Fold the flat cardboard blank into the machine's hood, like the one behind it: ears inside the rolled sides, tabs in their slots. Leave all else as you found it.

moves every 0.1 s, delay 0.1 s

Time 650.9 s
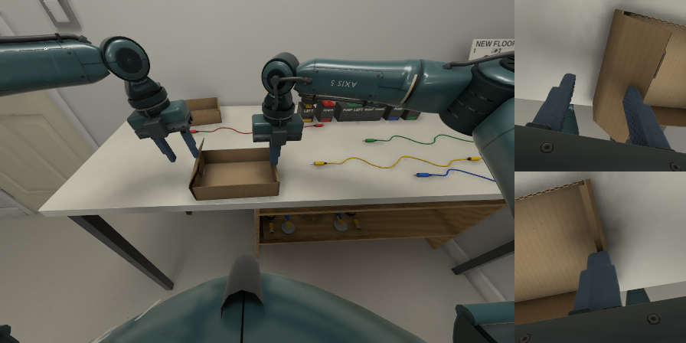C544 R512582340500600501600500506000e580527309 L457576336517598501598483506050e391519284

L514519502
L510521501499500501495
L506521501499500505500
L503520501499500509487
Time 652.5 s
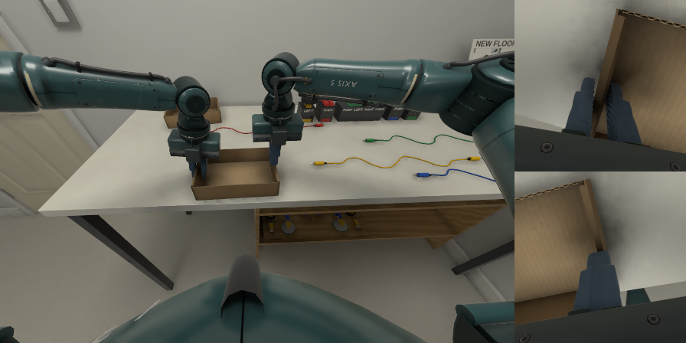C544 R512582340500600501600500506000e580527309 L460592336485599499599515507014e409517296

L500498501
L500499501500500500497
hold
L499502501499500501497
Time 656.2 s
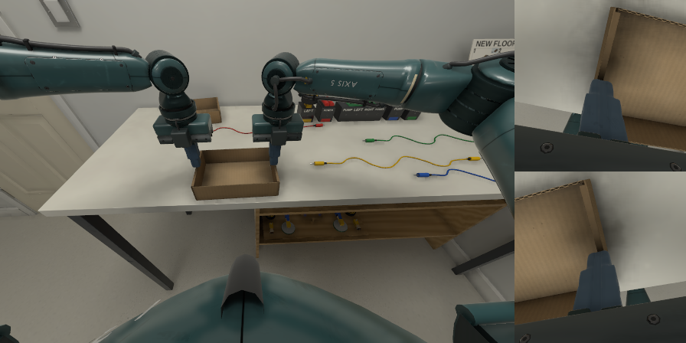C544 R512582340500600501600500506000e580527309 L461582336500600500600500506000e402516291

L500510501
L500510501
L499511501
hold
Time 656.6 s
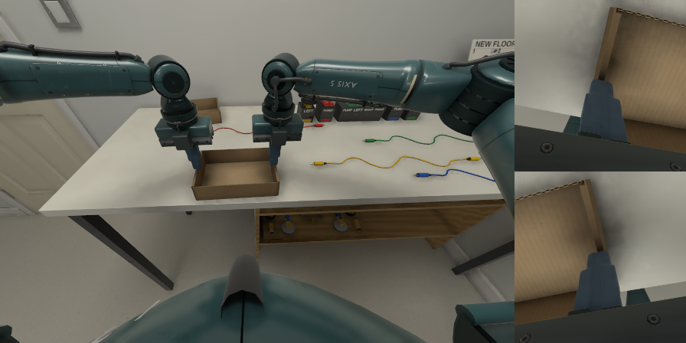C544 R512582340500600501600500506000e580527309 L461584337500600501600500506000e402517292

hold
hold
R501497500 L499497501
R501482501499499499540 L499482501499500500540
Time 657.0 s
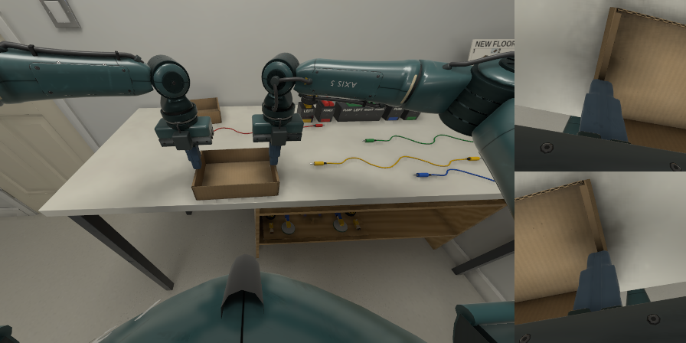C544 R512582340500600501600500506000e580527309 L461584336500600501600500506000e401517292

R499465501500499500540 L500465501500500500540e502484494
R500457499500500500540 L500457499500500500540e503480493
R500457500500500500540 L501458499500500500540e504482494
R500463501500500500540 L500463500500500500538e504485495
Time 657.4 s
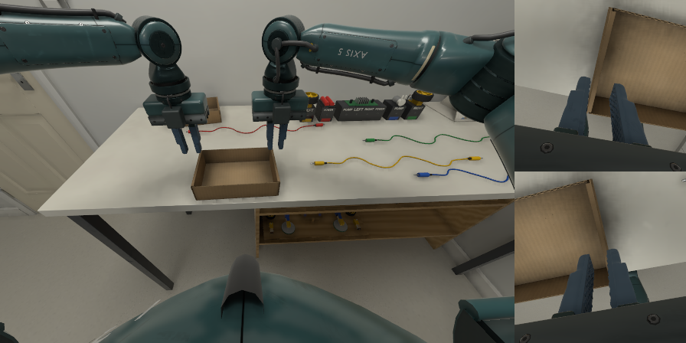C544 R512567340500600500600500507020e579521307 L461569336500600500600500506026e402511289

R500477500500500500535 L500477500
hold
hold
hold
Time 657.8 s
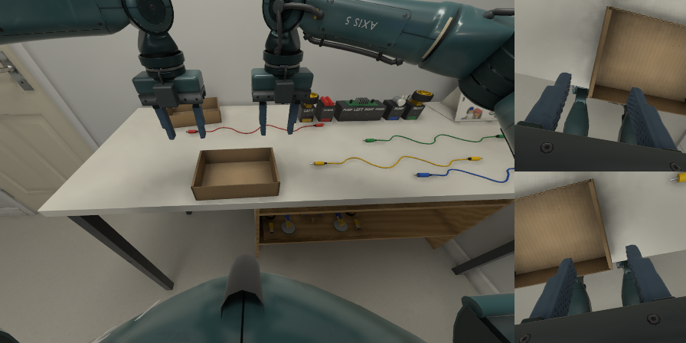C544 R512559340500600500600500507056e578517306 L461561336500600500600500506060e403507288

hold
hold
L500501499
hold
hold
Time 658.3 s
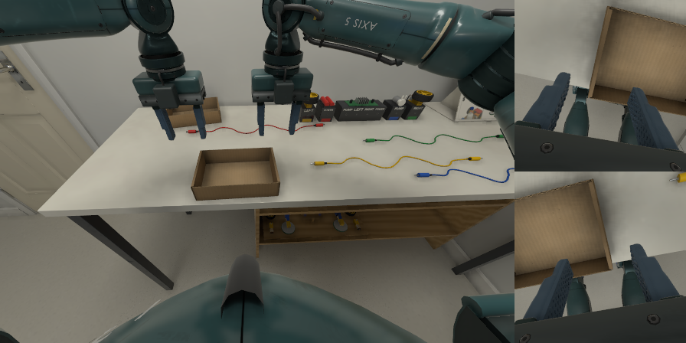C544 R512559340500600500600500507060e578517306 L461561336500600500600500506060e403507288

hold
hold
hold
hold
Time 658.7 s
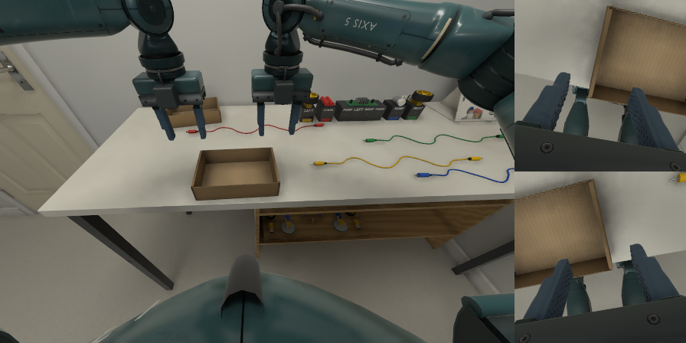C544 R512559340500600500600500507060e578517306 L461561336500600500600500506060e403507288

hold
hold
hold
hold
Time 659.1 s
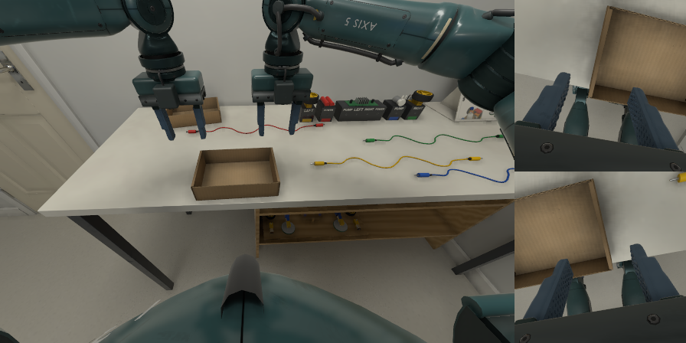C544 R512559340500600500600500507060e578517306 L461561336500600500600500506060e403507288

done
